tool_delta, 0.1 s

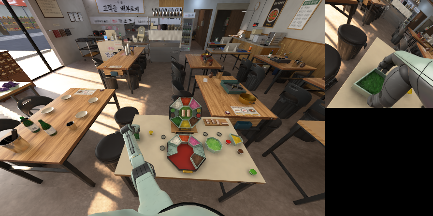R -259 845 613, 0 100 0, 11 0 99, 76, tips 20 9 149, 31 104 150, 8 105 150, -13 49 72. Base. Head 38 40. Camera 1684, 0 64 77, 100 0 0

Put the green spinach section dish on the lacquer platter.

R500500498500500500485t501515499i500492500m500492499r500501497 B500500500
